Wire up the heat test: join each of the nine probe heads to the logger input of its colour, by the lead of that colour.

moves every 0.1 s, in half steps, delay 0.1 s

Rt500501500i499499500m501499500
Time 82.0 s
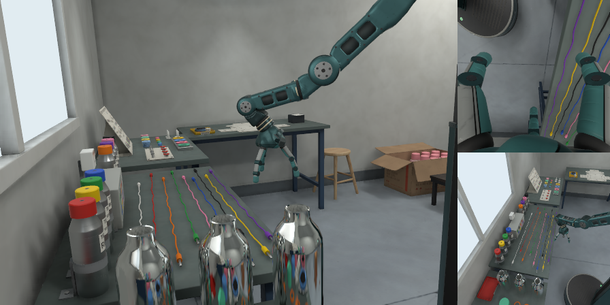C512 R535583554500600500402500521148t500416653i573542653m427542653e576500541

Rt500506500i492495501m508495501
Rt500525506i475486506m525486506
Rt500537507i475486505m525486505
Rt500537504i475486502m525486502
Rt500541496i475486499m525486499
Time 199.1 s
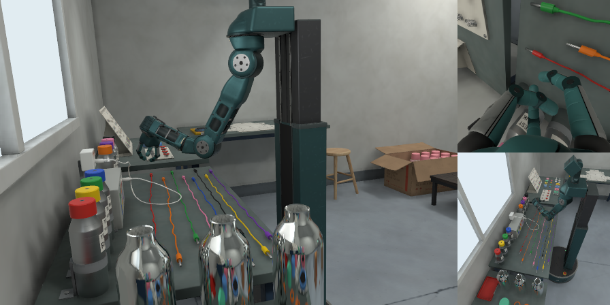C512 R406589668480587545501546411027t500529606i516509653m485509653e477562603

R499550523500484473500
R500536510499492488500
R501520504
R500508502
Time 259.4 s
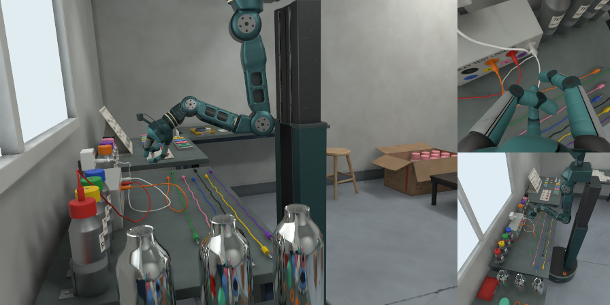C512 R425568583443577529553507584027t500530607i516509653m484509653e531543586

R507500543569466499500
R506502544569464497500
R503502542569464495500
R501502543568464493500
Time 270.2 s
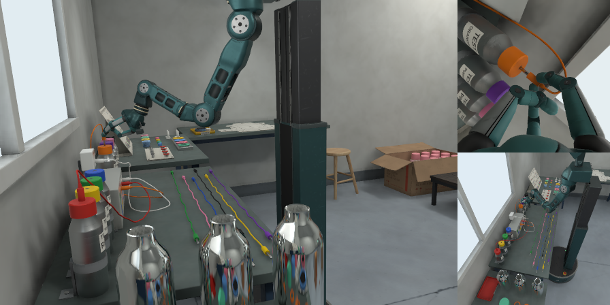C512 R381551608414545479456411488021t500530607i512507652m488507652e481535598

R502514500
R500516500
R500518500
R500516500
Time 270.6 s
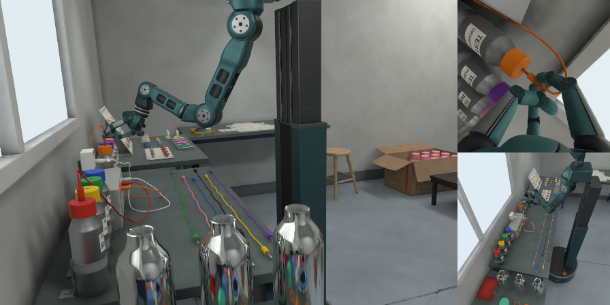C512 R381553608413545479457411488021t500530607i512507652m488507652e482535598

hold
hold
Ri504502500m496502500
Ri507504500m493504500
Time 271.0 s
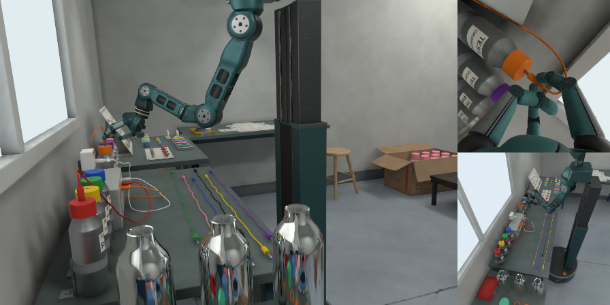C512 R381554608413545479457411488022t500530607i513507652m488507652e482535598

Ri509505499m491505499
Rt500500499
Ri500500501m500500501
Ri496498501m503498501
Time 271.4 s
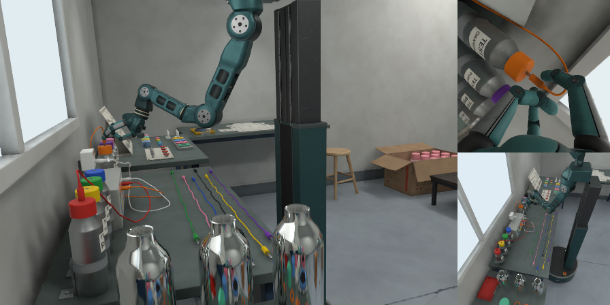C512 R381554608414546479456411488034t500530606i520512651m480512651e482535598

Rm504497501
hold
Rt500500501i498499500
hold
hold
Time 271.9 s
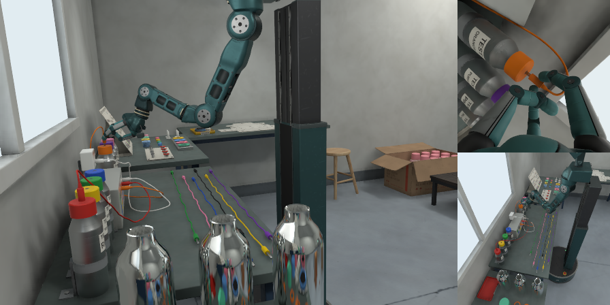C512 R381554608414546479456411488028t500530606i516509652m484509652e482535598

R498488500498500498500
R496478499
R494478499
R493484497
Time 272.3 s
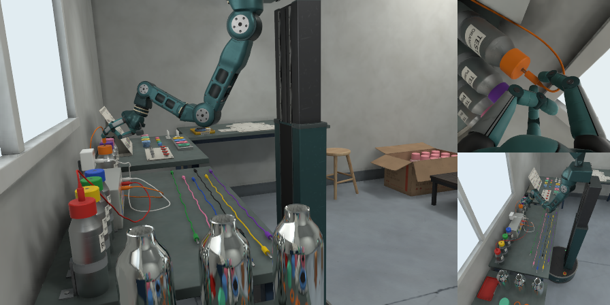C512 R381551608414546478455411489027t500530607i515509652m484509652e480534599

R496490499
hold
hold
hold
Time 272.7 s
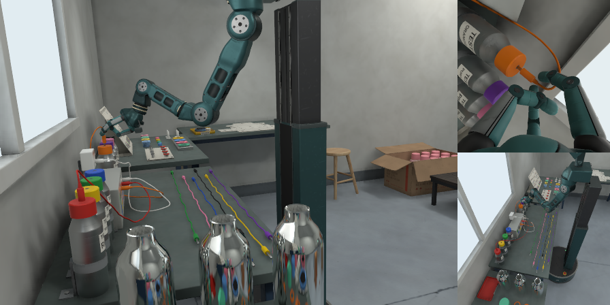C512 R380550607414546478456411489027t500530607i515509652m484509652e479534599

Ri490494499m509495500
Ri488493498m512493498
hold
Ri490494495m509495496
Ri485492492m514492492
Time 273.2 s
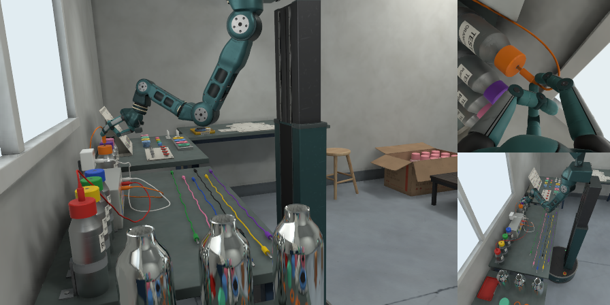C512 R380550607414546478456411489018t500530607i509505653m490506653e479534599

Ri481489488m518490488
Ri479488486m521488486
Rt500500498i479488485
Rm520488485
hold
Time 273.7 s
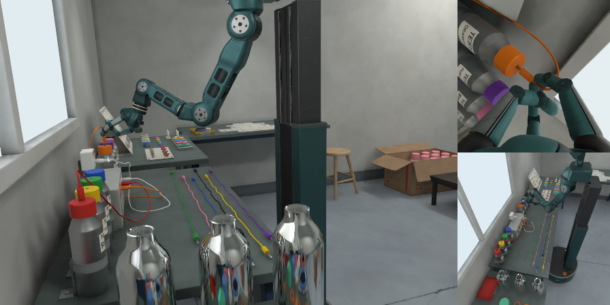C512 R380550607414546478456411489016t500530606i508505652m491505653e479534599

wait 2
R500506500
R500510500
R500516500
R500522500
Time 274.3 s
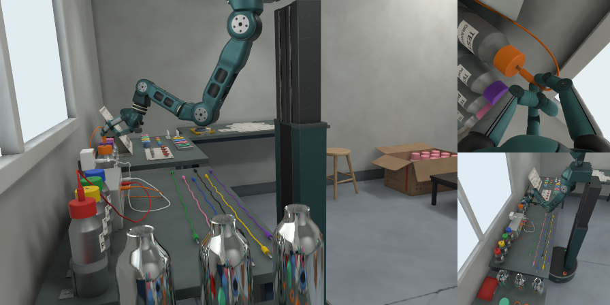C512 R380550607414545478456411489016t500530605i508505652m492505652e479534599

R500528500
R500532500
R502536500
R502540500499500494500
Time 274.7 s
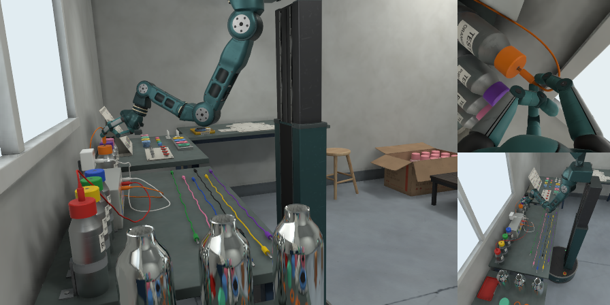C512 R379551607413544478458410489016t500530605i509505652m492505651e480534598

hold
R504522501
hold
hold
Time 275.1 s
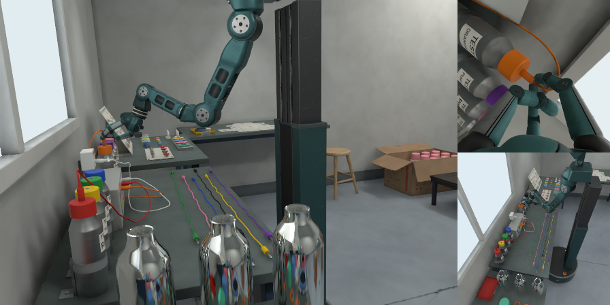C512 R379553607413544478458410489016t500530605i509505652m492505651e481534598

R504512501
R504504501
R504500501
R504498501
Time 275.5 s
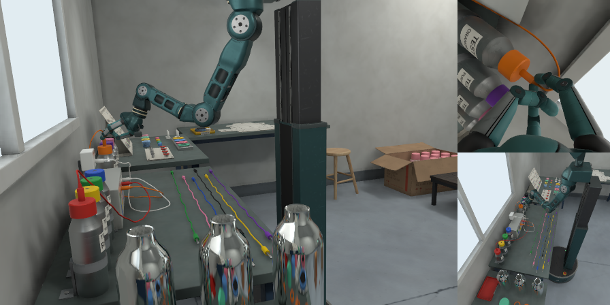C512 R379553607414545478456411489016t500530605i508505652m492505651e480534598

R504498501
R504498501
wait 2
Rt500500502i511506500m489506500
Ri510506499m490506499
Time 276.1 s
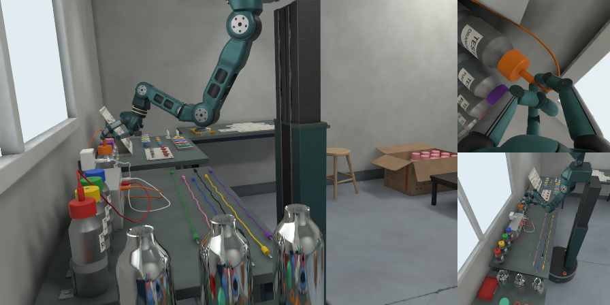C512 R379553607414546478455411489017t500530605i509505652m491505651e480534598

Ri510506499m490506499
Ri507504500m493504500
Rt500500499i500500501m500500502
Ri498499501m502499502
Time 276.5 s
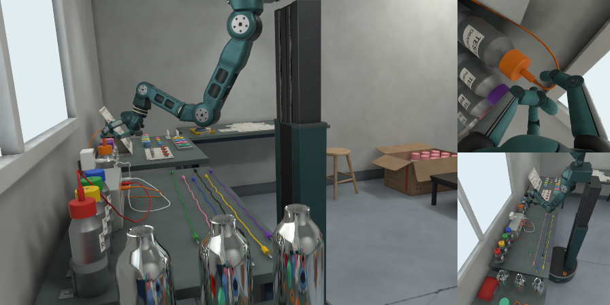C512 R380553607414546478456411489032t500530607i519511651m481511651e480534598

Ri497498501m503498502
hold
Rm502499500
Rt500500501
hold
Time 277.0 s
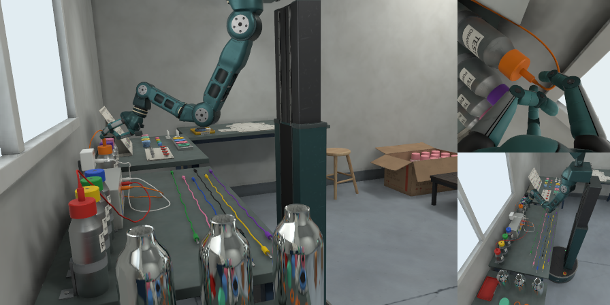C512 R380553607414546478456411489027t500530607i516509652m484509653e480534598

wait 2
R518492508
R539486518504500501500
R559490536515498503500
R572498556529494504500
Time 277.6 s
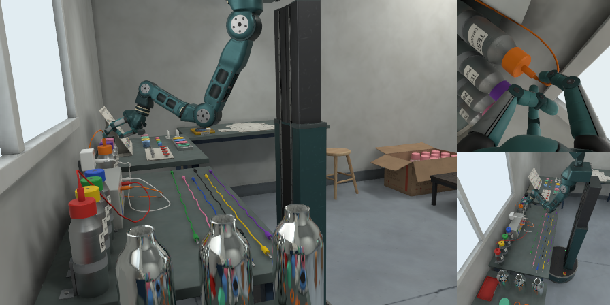C512 R385551610414546479456411487027t500530607i516509652m485509653e485536599

R573514580550490503500
R564530597566486500500
R557538602572482490500
R550538600572480482500
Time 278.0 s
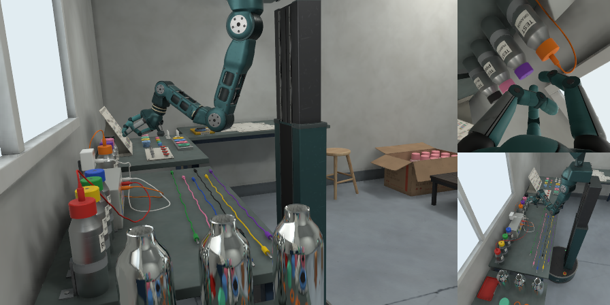C512 R400555628415552490459423451027t500530607i516509652m485509653e496540598

R547538594573478476500
R544538591571478470500
R541538585566478463500
R540538579563476460500
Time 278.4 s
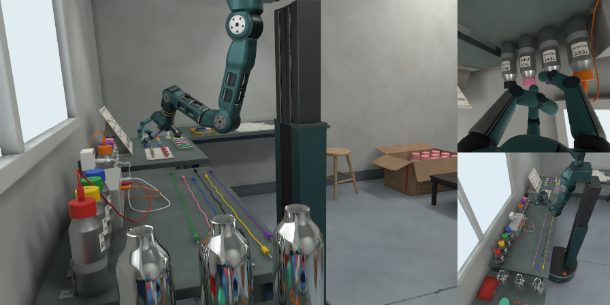C512 R411563648428569508459467415027t500530607i516509652m485509653e499541597

R538544578560474454500
R537552574555474451500
R535556566550472448500
R536562560545468445500
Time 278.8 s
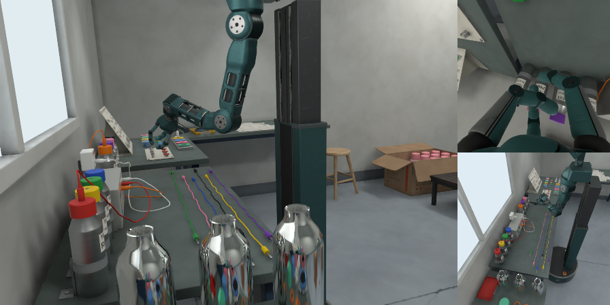C512 R421574664452583527475516405027t500530607i516509652m485509653e499541598

R534566554539468442500
R531570548531470444500
R523572540523476454500
R515572530515482466500
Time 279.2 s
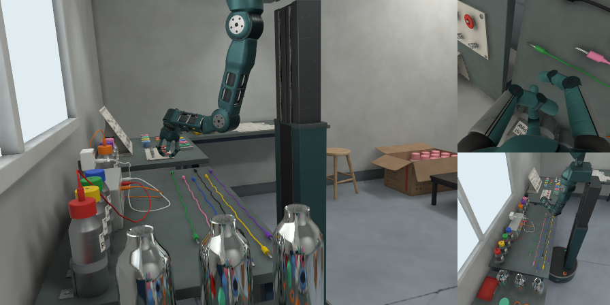C512 R429588676481589541510543410027t500530607i516509652m485509653e496540601

R506556517508488482500
R502536508503494493500
R501520504
hold
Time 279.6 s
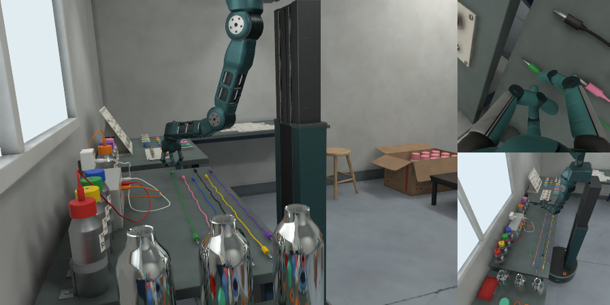C512 R430599679489589544522545414027t500530607i516509652m485509653e494539603

hold
R500500500
hold
hold
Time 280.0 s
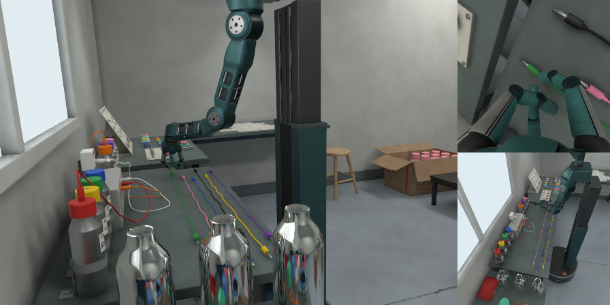C512 R430599680488589544522545414027t500530607i516509652m485509653e494539603

hold
R497512507500504500500
R493524516500508500500
R492528520
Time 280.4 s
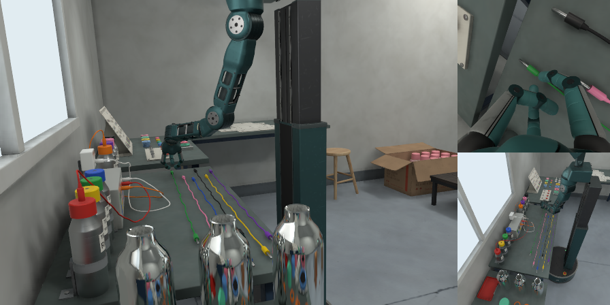C512 R430601680489589544520545413027t500530607i516509652m485509653e493538603

R494526520
R497522515
R498518509
R499514504
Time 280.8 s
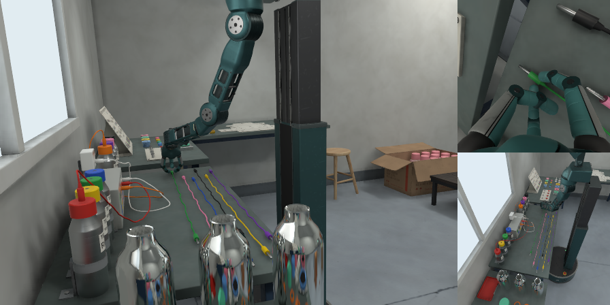C512 R429607684490589544519545413027t500530607i516509652m485509653e486534609

R500512502
R498508500
hold
hold
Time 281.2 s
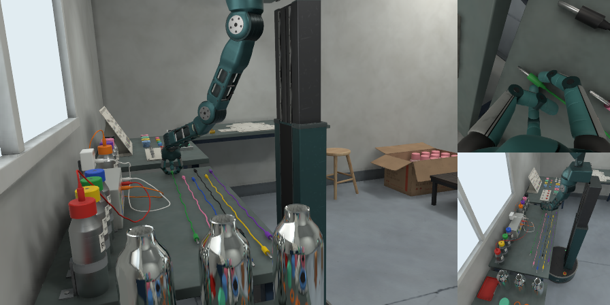C512 R429608685490589544519546413027t500530607i515509652m485509652e485534610

R502504500i500500501m499501501
Rm498501501
hold
Rm497502501
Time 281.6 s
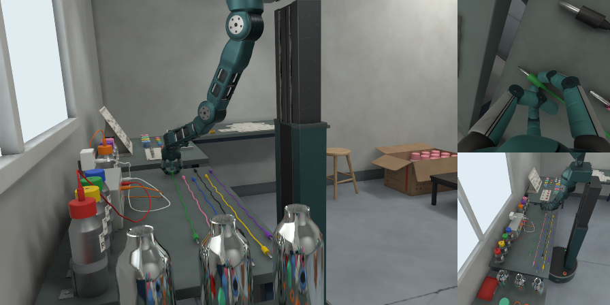C512 R429608685490589544519546413026t500530607i515508652m485509652e485533610

Ri491495500m508495500
Ri481489489m519489489
hold
Ri484492489m516491489
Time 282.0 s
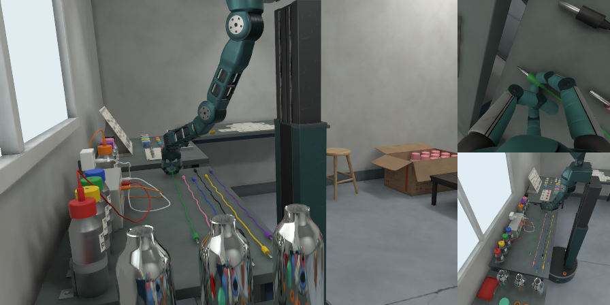C512 R429608685490589544519546413021t500530607i511507653m488507653e485533610

Ri485493490m516492490
Ri485493491m516492491
Ri485493491
hold
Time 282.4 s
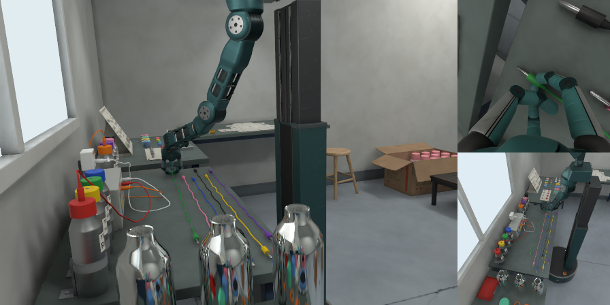C512 R429609685490589544519545413021t500530607i511507652m488507652e485533610

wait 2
R500484498502500500500
R498462498504500499500
R494436489508498500500
R492418475510492500500
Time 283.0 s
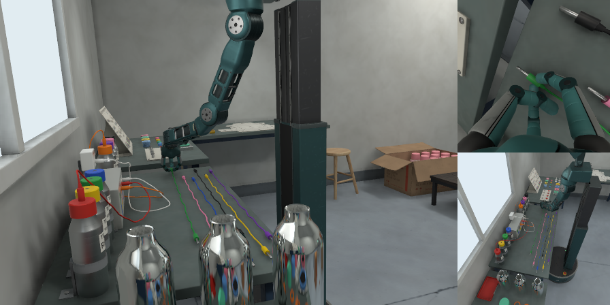C512 R428601684490588547519548414021t500530607i511507652m488507652e489536606

R492404453516484500500
R494396434521476502500
R497398419525474503500
R499402410526474505500
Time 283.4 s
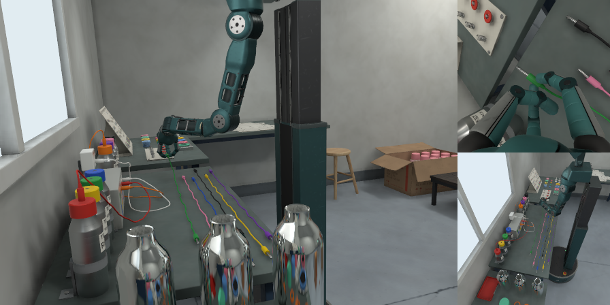C512 R427580671481580557531559426021t500530607i511507652m488507652e501542595

R501410402522472505500
R502418397516472507500
R503428391510472508500
R501438385504470507500
